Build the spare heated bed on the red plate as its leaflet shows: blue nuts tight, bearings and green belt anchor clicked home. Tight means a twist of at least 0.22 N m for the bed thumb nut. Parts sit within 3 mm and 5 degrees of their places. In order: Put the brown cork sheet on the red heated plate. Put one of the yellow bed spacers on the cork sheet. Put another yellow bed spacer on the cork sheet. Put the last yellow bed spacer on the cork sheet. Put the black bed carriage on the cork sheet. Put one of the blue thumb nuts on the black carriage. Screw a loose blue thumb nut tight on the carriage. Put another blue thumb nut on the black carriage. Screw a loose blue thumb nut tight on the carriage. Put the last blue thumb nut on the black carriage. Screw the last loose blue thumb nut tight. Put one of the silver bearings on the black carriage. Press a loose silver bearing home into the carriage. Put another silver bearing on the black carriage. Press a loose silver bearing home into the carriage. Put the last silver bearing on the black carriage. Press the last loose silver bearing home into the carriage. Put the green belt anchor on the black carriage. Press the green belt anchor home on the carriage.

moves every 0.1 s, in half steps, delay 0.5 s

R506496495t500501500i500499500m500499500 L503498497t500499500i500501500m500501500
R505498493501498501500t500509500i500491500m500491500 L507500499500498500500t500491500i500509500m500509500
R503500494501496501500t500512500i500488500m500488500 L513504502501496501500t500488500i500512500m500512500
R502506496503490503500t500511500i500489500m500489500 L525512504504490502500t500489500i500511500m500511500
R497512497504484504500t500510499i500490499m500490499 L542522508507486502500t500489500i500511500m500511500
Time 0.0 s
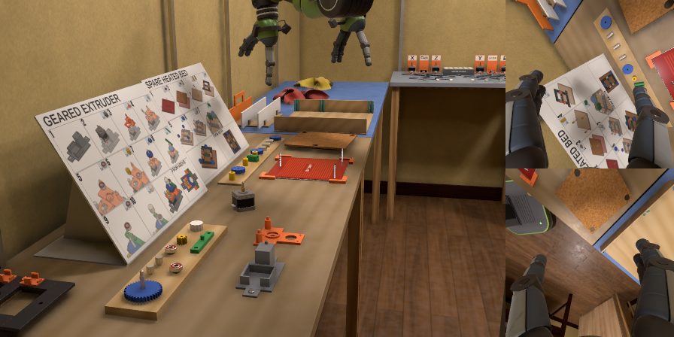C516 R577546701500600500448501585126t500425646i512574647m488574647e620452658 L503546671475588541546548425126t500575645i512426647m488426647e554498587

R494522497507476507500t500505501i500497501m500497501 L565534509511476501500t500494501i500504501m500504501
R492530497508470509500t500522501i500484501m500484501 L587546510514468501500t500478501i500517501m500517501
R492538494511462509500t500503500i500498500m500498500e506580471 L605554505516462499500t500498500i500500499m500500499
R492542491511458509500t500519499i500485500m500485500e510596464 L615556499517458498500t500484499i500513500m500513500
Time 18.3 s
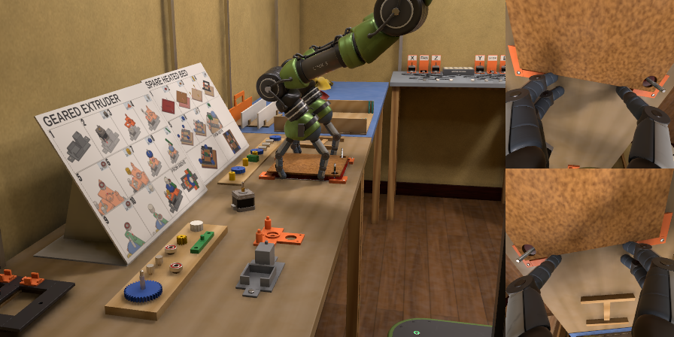C516 R544605650499600502407499537089t500448646i512555646m488554647e602505658 L529606599499600499598501482080t500548646i512446647m488455648e581507570

R490502488 L506504514t500504500
R492502488 L506506514t500504500m500498500
R494500490 L504504510502500500500t500504500i500499500
R496500492498498502500 L504504506t500504500
R498500496 L502504502
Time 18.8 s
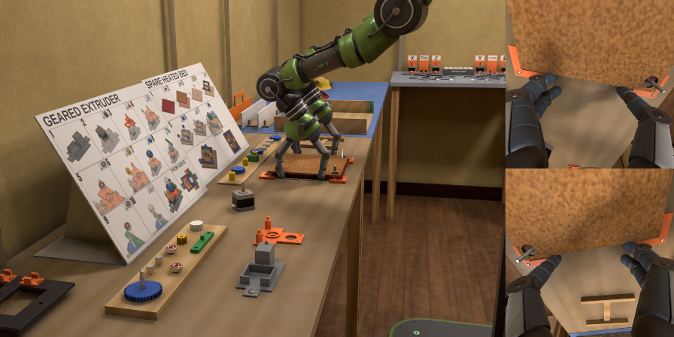C516 R544606650499600501407499537089t500448646i512555646m488554647e602505658 L529606599499600499598501482084t500549646i512446647m488449647e581507570

R500500500 L500504498t500504500
R500500504 L500502494i500499500
R502500506 L500502492
R504496506i500501500 L502498492t500503500
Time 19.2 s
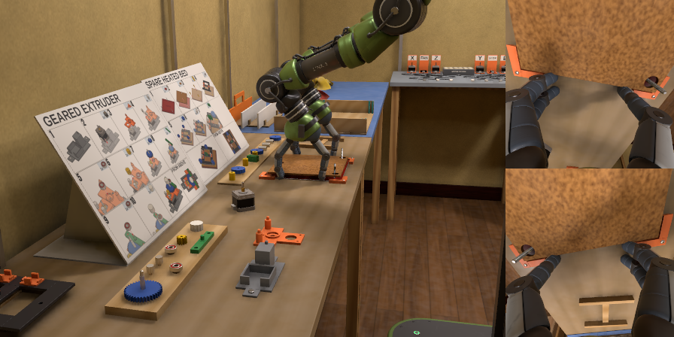C516 R543606650500600501407499536089t500447645i512554646m488554647e600503658 L529606599499600500599501483086t500550646i512447647m488447647e580507570

R504492506 L502494494
R504490504t500498500i500502500m500501500 L502492496
L502492498t500502500i500499500m500498500
R502494500i500501500
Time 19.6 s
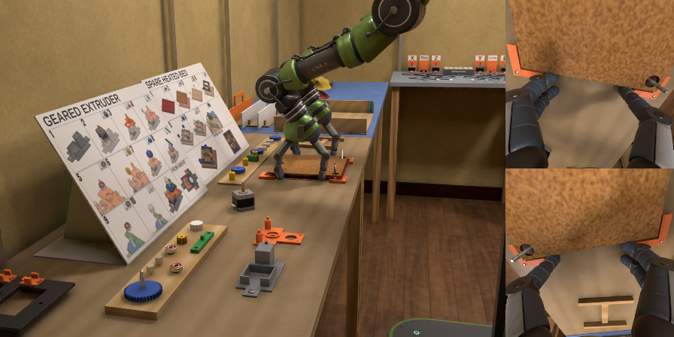C516 R543606651499600500406499535090t500446645i512553646m488554647e600503658 L529606599500600500599501483088t500552646i512447647m488447647e580507570

Lm500499500
hold
hold
R502486500500500506500 L502486500504500506500
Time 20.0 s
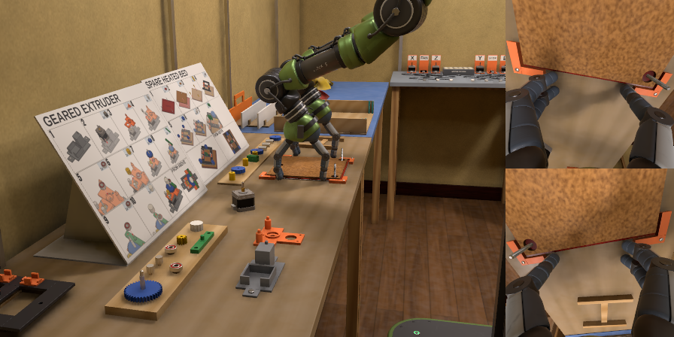C516 R543606651499600500406499535092t500445645i512554647m488554647e601504659 L529606598499600501599501483091t500555646i512446647m488447647e581507569

R504468500500500510500 L504470500506500512500
R504440500500500512500 L506446498510500518500
R504422498500498510500t500505500i500496500m500497500 L506428496512498522500
R500430494500486510500t500513500i500488500m500489500 L508430488510488518500
R496452492502472508500i500488500m500489500 L506442482508476510500
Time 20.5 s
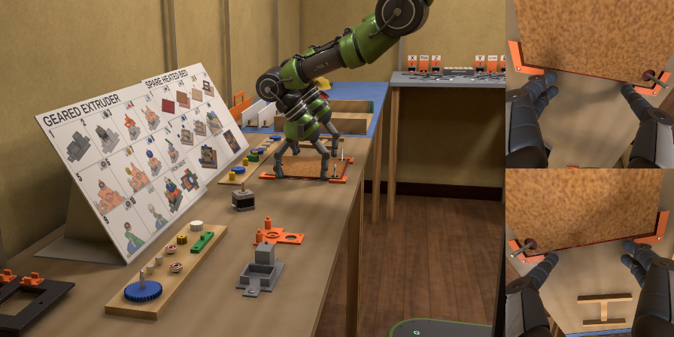C516 R543605652499600500406499535094t500444645i512555647m488555647e602505659 L529605598499600501599501483093t500556646i512446647m488445647e581508569

R490476490504454508500t500512500i500488500m500489500 L506460472506458500500
R486490490506438506500t500512500i500488500m500488500 L507474466504442492500
R484498486506426502500t500512500i500488500m500488500 L509484458504428488500
R484500484508420498500t500512500i500488500m500488500 L511486452502420486500
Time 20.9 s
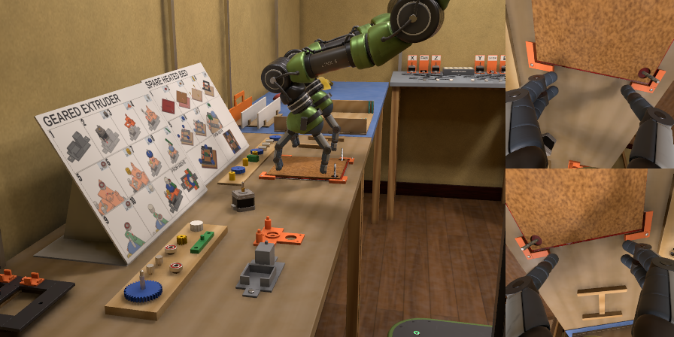C516 R543598652494600500406494535093t500445645i512554647m488554647e611509659 L529599598491599505598510483093t500556646i512446647m488445647e591511564

R482500482508418492500t500512500i500488500m500488500 L513488448500416484500
R482502482508416486500t500512500i500488500m500487500 L513488446498414482500
R480502482506416484500t500501500i500499500m500498500 L513488446498412482500
R480504482506416486500t500511497i500491498m500491498 L513490446500412486500
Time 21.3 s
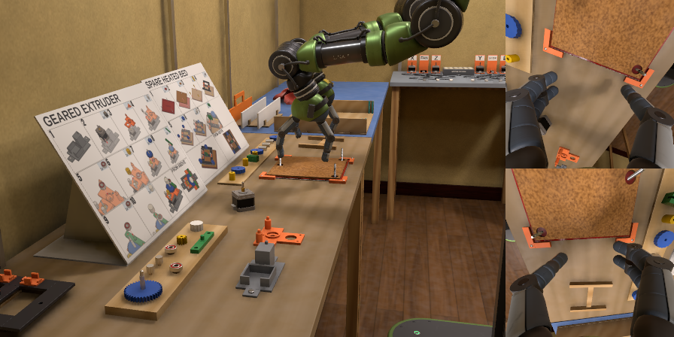C516 R542592650489599500402489515064t500460645i512540647m488541647e613510657 L530592594487599506599513502093t500556646i512446647m488445647e598514560

R480502484504414490500t500503500i500496500m500496500 L513490446500410492500
R480502482504414494500t500511497i500491498m500490498 L513488446500410496500
R482502482502414498500t500523489i500481493m500480492 L515488446500410498500
R482504482502414498500t500504499i500497499m500496499 L515486446500410500500
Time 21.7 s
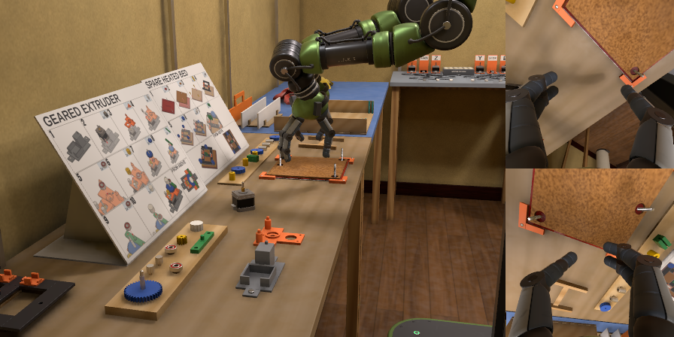C516 R539593648492600499404492472035t500474645i512526647m488527647e607507654 L531590586493600502590505544093t500556646i512446647m488445647e601514557

R484504484500412500500t500492503i500504502m500505502 L515488446500410500500
R482504484500414500500t500485507 L513488446500410500500
R482504484500416500500 L513488446500410500500
R482502486500422500500 L513488446500410500500
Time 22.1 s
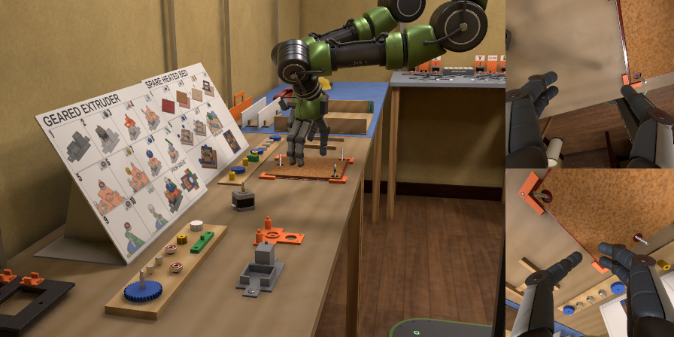C516 R535594645499600500426499432021t500481644i512520646m488520646e601504650 L533588578499600500559500581093t500556646i512446647m488445647e608515554

R484502488502432500500 L515488446500410500500
R488502490500444502500 L515488446500410500500
R492502492500456502500 L515488446500410502500
R494500494500466502500 L513488446500410502500
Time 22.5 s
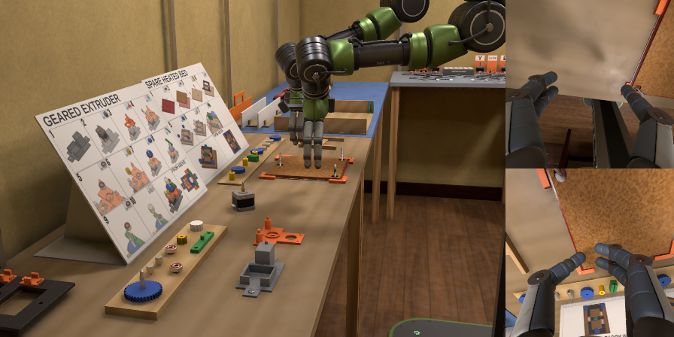C516 R532594642500600500465500406017t500483644i512517646m488517646e603504647 L535587569500600500514500599093t500556646i512446647m488445647e618516553

L513488448500414500500
L513488452500418500500
R502498500500496500500 L511490458498430500500
L509492466498442502500
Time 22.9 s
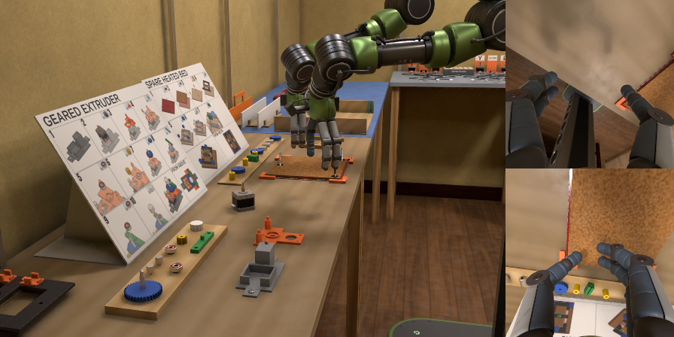C516 R529595640500600500503500400022t500480646i512518646m488519646e606506646 L537585561500600500466500594093t500556646i512446647m488445647e627515554

L508494472498454500500
L506494478498464500500
L506496486500476500500
hold
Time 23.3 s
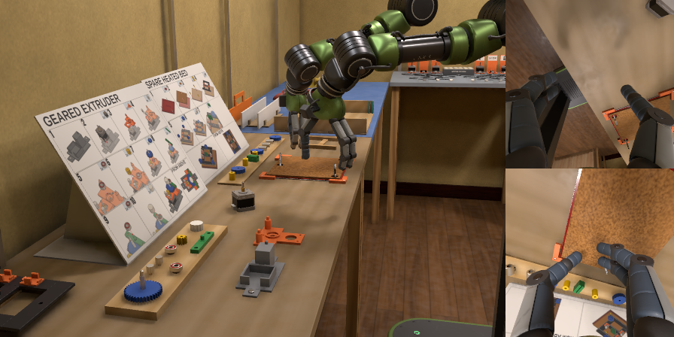C516 R528595639500600500518500402022t500480646i512518646m488519646e608506647 L538583552500600501427500568093t500556646i512446647m488445647e635514557

hold
L502498500
hold
hold
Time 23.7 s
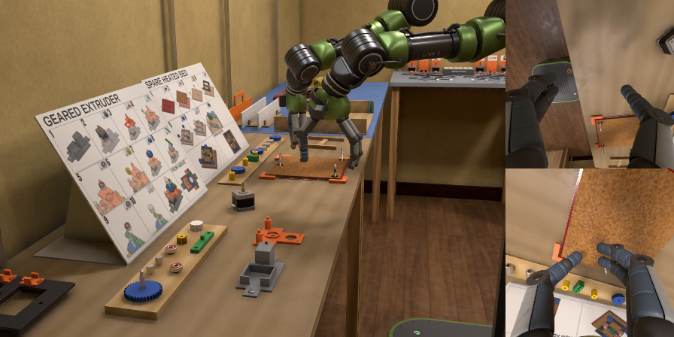C516 R529595639500600500518500402022t500480646i512518646m488519646e608507647 L539582547500600500411500545093t500556646i512446647m488445647e638513558

B503501500
B513506500
R500500500 B526512501
B538517501
R488506498 B546520501
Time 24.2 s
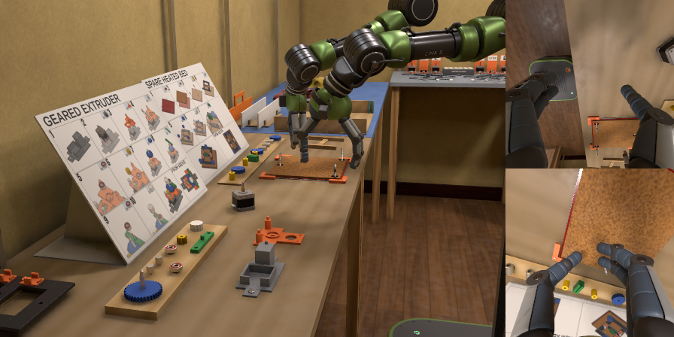C516 R529595639500600500518500402022t500480646i512518646m488519646e608507647 L540582546500600501408500540093t500556646i512446647m488445647e639513558

B550521501
B547520501
B540517501
B529513500
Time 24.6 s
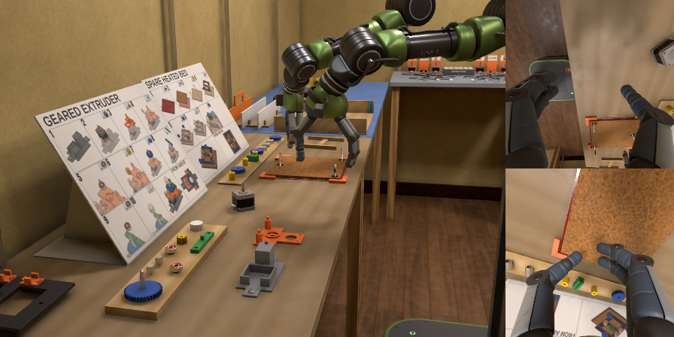C516 R525594638499600500518500402022t500480646i512518646m488519646e602506646 L536581546499600500408499540093t500556646i512446647m488445647e634513557

B515507500
hold
hold
hold
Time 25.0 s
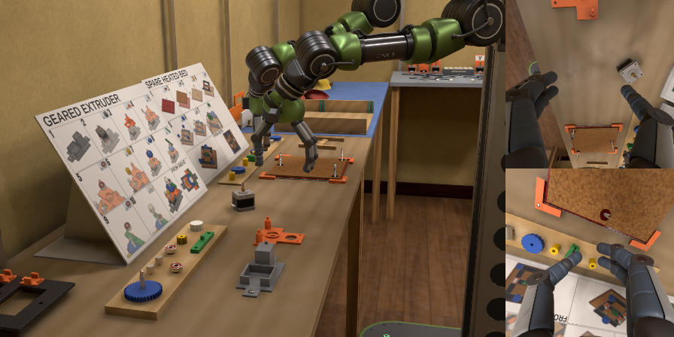C516 R500596635500600500519500402022t500480646i512518646m488519646e581506643 L512583542501600501408500539093t500556646i512446647m488445647e612513554

hold
hold
hold
hold
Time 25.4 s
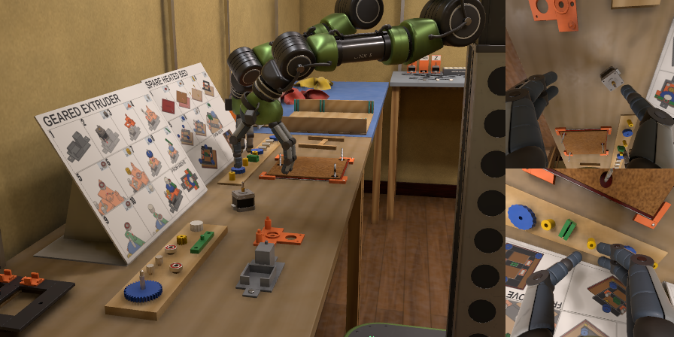C516 R492596633500600500519500402022t500480646i512518646m488519646e573507642 L504582541501600501408500539093t500556646i512446647m488445647e605512553

hold
hold
hold
hold
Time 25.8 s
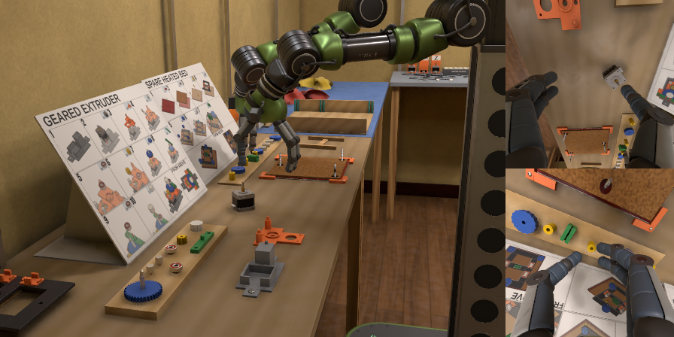C516 R494595634500600500519500402022t500480646i512518646m488519646e572506641 L505582541500600500408500539093t500556646i512446647m488445647e604513553

hold
R500502500
R500512500
R502522500
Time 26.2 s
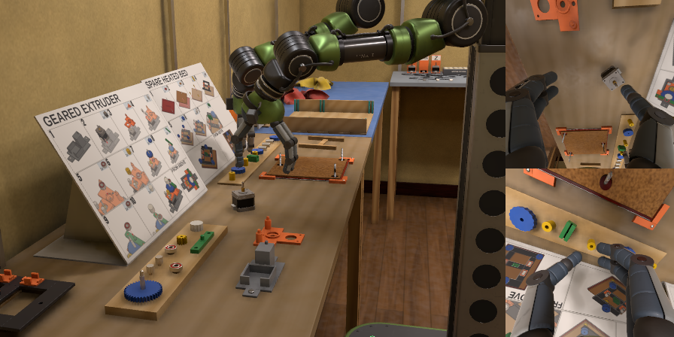C516 R493595633500600500519500402022t500480646i512518646m488519646e572507641 L505582541500600501408500539093t500556646i512446647m488445647e604513553

R502532500
R502536500
R500538500
R500536500
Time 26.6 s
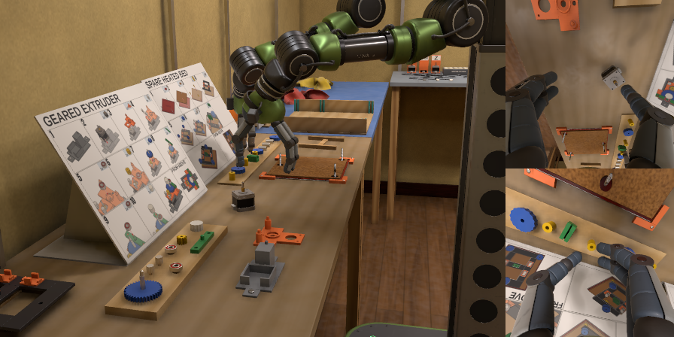C516 R493595633500600500519500402022t500480646i512518646m488519646e572506641 L505582541500600501408500539093t500556646i512446647m488445647e604513553

hold
R502512500
hold
Rt500504500i500497500m500497500
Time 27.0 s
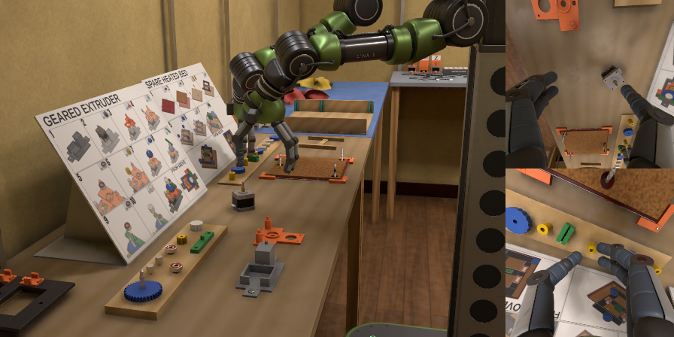C516 R493600633500600500519500402022t500480646i512518646m488519646e569505640 L505582541500600501408500539093t500556646i512446647m488445647e604513553

Rt500505500i500496500m500496500
Rt500505500m500496500
Rt500505500i500496500m500496500
Rt500505500i500496500m500496500
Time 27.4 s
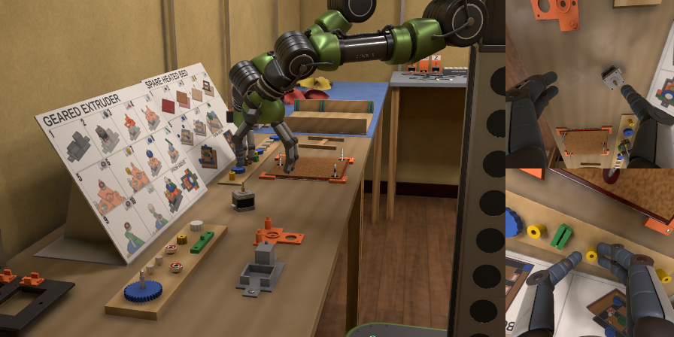C516 R493604633500600500519500402022t500480646i512518646m488519646e566503639 L504582541500600501408500539093t500556646i512446647m488445647e604513553

Ri500496500m500496500
Rt500501500i500501500m500498500
Rt500504498i500498499m500499499
Rt500507497i500495498m500497498
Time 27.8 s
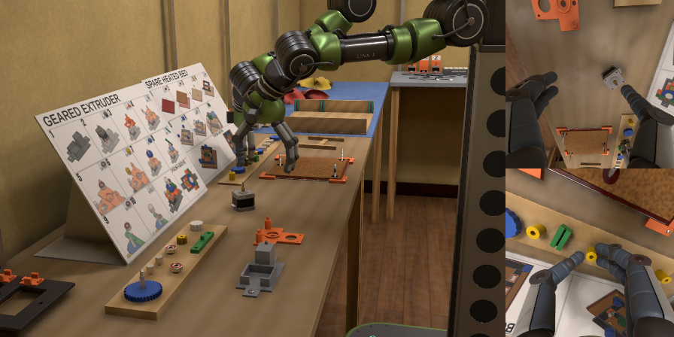C516 R493604633500600500519500402014t500484646i512515646m488516646e566503639 L505582541500600501408500539093t500556646i512446647m488445647e604513553

Rt500506497i500495498
Rt500503498m500498499
Rt500504498i500494498m500497499
Rt500505498
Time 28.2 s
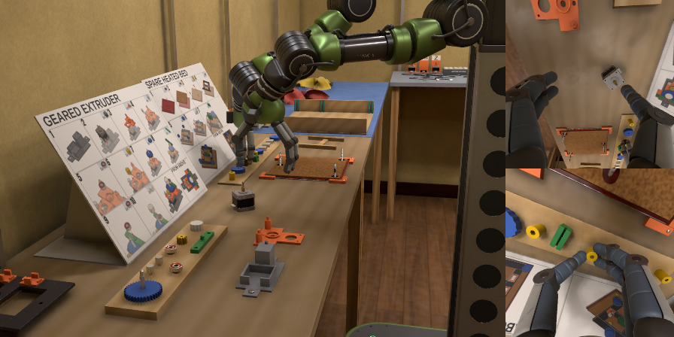C516 R493604633500600500519500402008t500487646i512513647m488512646e566503639 L505582541500600501408500539093t500556646i512446647m488445647e604513553

hold
hold
R502482502i500494498
R504466502
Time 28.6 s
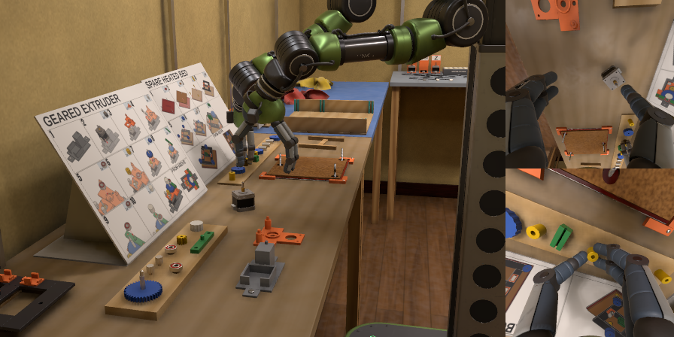C516 R493604633500600500519500402006t500489645i512514646m488512646e566503639 L505582541500600501408500539093t500556646i512446647m488445647e604513553

R516444502
R536434505
R572444507498500500500
R608464510496500500500t500506498i500493497m500496499
R638482513t500507498i500492497m500495499
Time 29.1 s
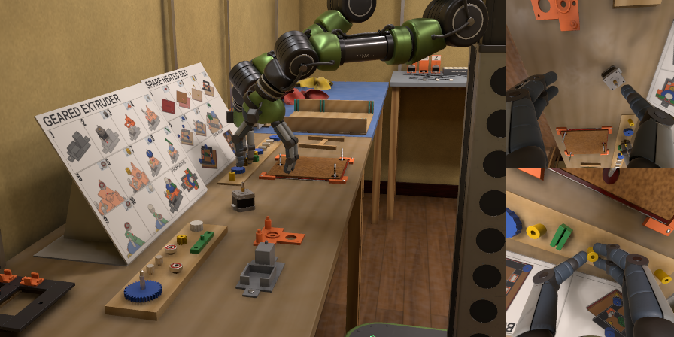C516 R493604633500600500519500402006t500489644i512513646m488512645e566503639 L505582541500600501408500539093t500556646i512446647m488445647e604513553

R654492515496500498500t500508497i500491497m500495498
R660496515496500498500
R662500515494500498500m500495498
R662500515t500508497
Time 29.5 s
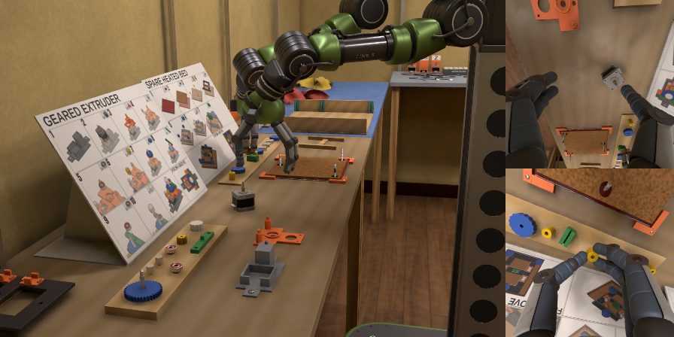C516 R496595634500600500519500402006t500489644i512513646m488512645e576508642 L505582541500600501408500539093t500556646i512446647m488445647e604513553

R658500515
R650500515496500498500
R634500513
R608500510496500500500
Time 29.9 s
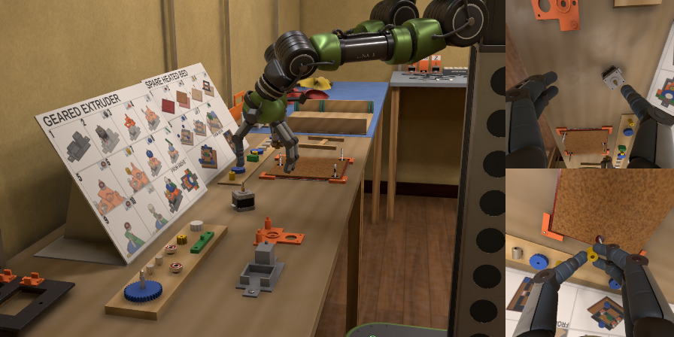C516 R518593635500600498519498402005t500489645i512513646m488511645e599515650 L505582541500600501408500539093t500556646i512446647m488445647e604513553

R582498508t500505498i500493497m500498500
R550498505498500500500
hold
R510500500m500497499
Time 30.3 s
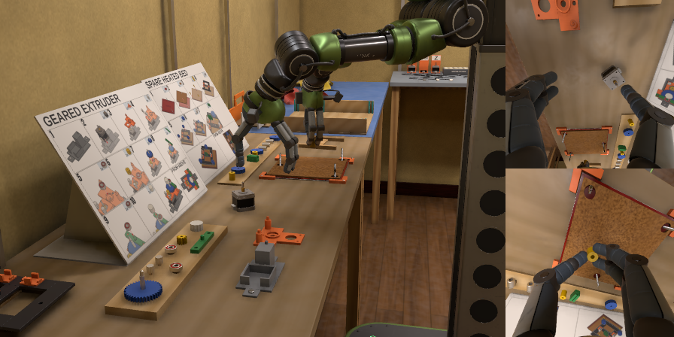C516 R543593638500600496519496402005t500490645i512513646m488511645e621515659 L505582541500600501408500539093t500556646i512446647m488445647e604513553

hold
hold
hold
hold
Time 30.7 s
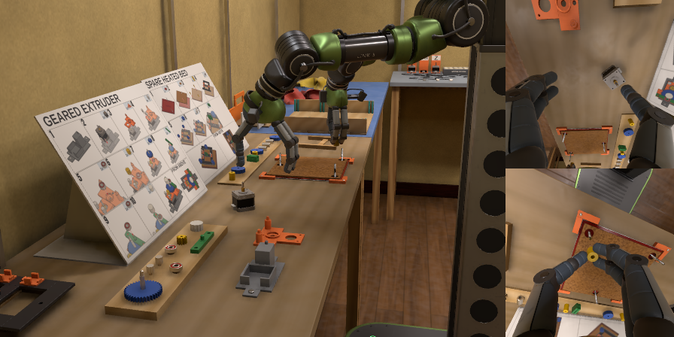C516 R557593639500600494519494402006t500489645i512513646m488511646e632512667 L505582541500600500408500539093t500556646i512446647m488445647e604513553

hold
R506502502
R508502502
R512504502500500498500
R514506502
R512508502
R508512502
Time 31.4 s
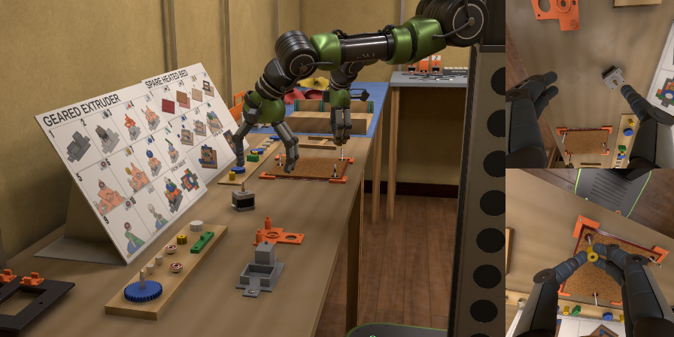C516 R558593639501600494519494402006t500489645i512513646m488511646e632512667 L505582541500600500408500539093t500556646i512446647m488445647e604513553

R504514502
R502514500
R500514500
R500514500
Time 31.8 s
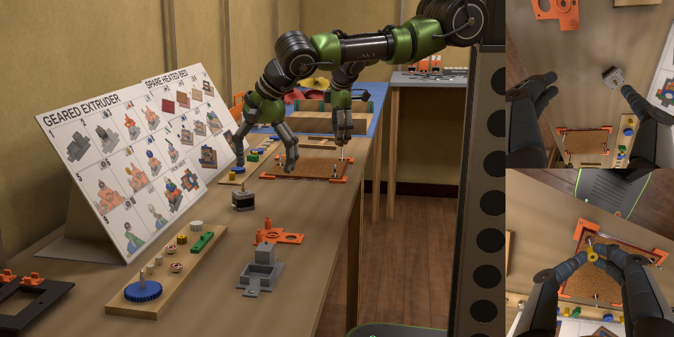C516 R560594639501600494519494402006t500489645i512513646m488511646e633512668 L505582541500600500408500539093t500556646i512446647m488445647e604513553

R500514500
R502516500
R502516500
R502516500
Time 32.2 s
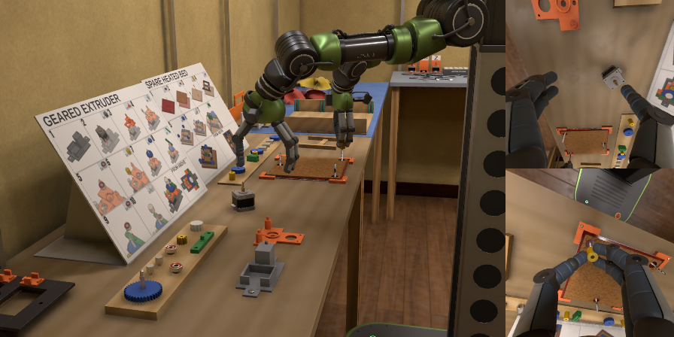C516 R561596640502600494519494402006t500489645i512513646m488511646e633512668 L505582541500600500408500539093t500556646i512446647m488445647e604513553

R500514500
R500514500
R500514500
R500514500
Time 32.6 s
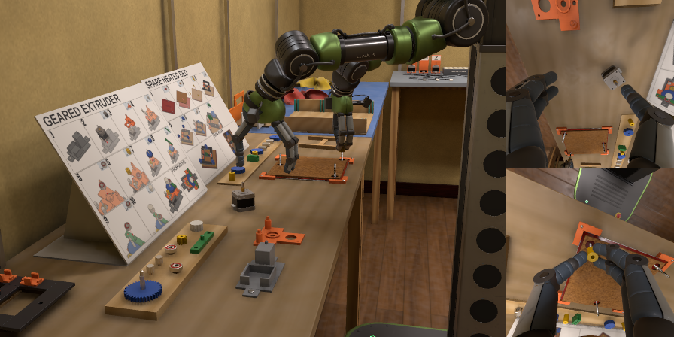C516 R560598640502600494519494402006t500489645i512513646m488511646e632512667 L505582541500600500408500539093t500556646i512446647m488445647e604513553

R502514500
R502516500
R502516500
R500514500
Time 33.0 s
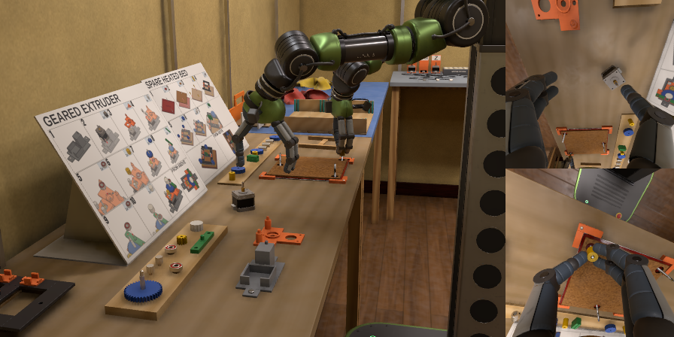C516 R561601640502600494519494402006t500489645i512513646m488511646e632512667 L505582541500600500408500539093t500556646i512446647m488445647e604513553

R500510500
hold
hold
Ri500491496m500495498
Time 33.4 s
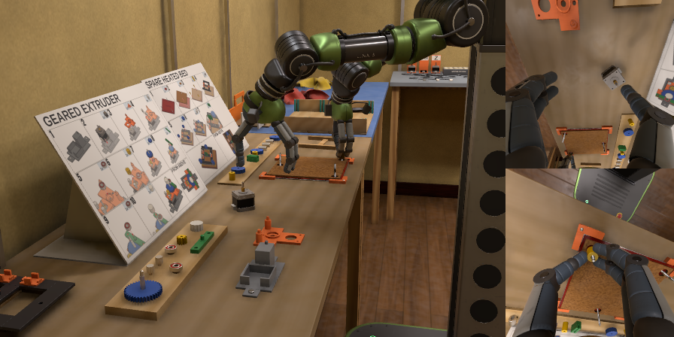C516 R561603640502600494519494402006t500489645i512513646m488511646e631512666 L505582541500600500408500539093t500556646i512446647m488445647e604513553

Rt500506498i500490496
Rt500507498m500494498
Rt500505498i500492497m500496498
Rt500502499i500497499m500499499
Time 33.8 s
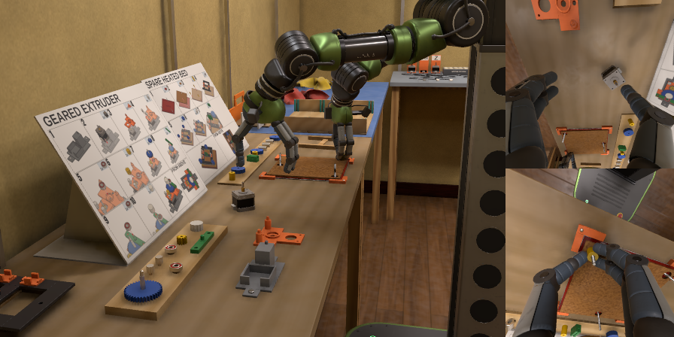C516 R560605640502600494519494402006t500490645i512513646m488511646e630513666 L505582541500600500408500539093t500556646i512446647m488445647e604513553

Rt500499500i500501500m500501500
Rt500498500i500502500m500503500
Rt500496500i500503500m500504500
Rt500495500i500504499m500505500
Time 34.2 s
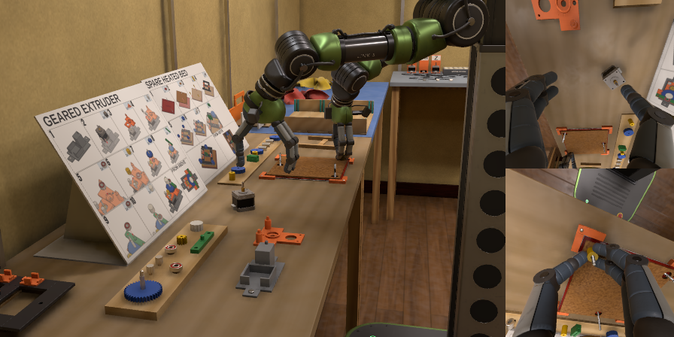C516 R560605640502600494519494402005t500490645i512513646m488511646e630513666 L505582541500600501408500539093t500556646i512446647m488445647e604513553

Rt500491501i500506500m500506501
Rt500490502i500504501m500504501
R502498500t500490502i500501501
R502484500t500494501
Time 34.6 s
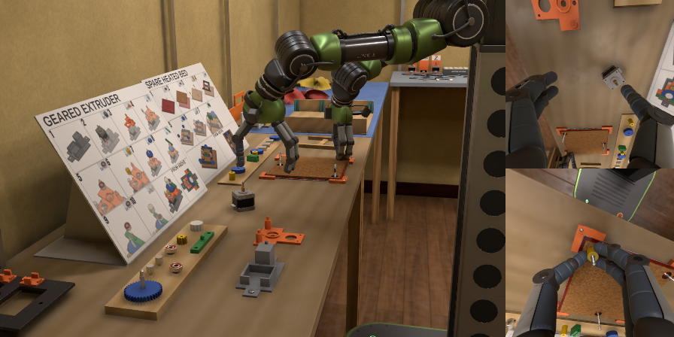C516 R560605640502600494519494402008t500489644i512515646m488512646e630513666 L505582541500600501408500539093t500556646i512446647m488445647e604513553

R502464500t500498501
R498438500t500501500
R492424502500498500500t500502500
R470434507500484502500t500502500
